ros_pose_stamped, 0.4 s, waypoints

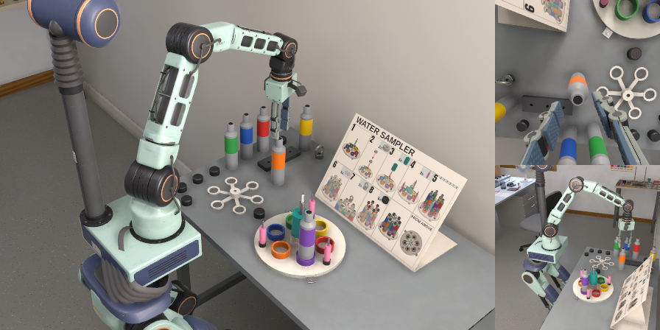R 544 83 217, 0 0 -100, -94 -33 0, 49. Base. Camera -561 -1100 1264, 51 62 -59, 77 -64 0
pose: {position: {x: 0.5441, y: 0.0831, z: 0.2170}, orientation: {x: -0.817, y: 0.577, z: -0.001, w: 0.000}}
gripper: {position: 0.0490}
base: {forward: 0.0000, left: 0.0000, turn_left: 0.000}

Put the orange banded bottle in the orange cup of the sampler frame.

pose: {position: {x: 0.5432, y: 0.0841, z: 0.1741}, orientation: {x: -0.816, y: 0.577, z: -0.001, w: 0.001}}
base: {forward: 0.0000, left: -0.0001, turn_left: 0.000}
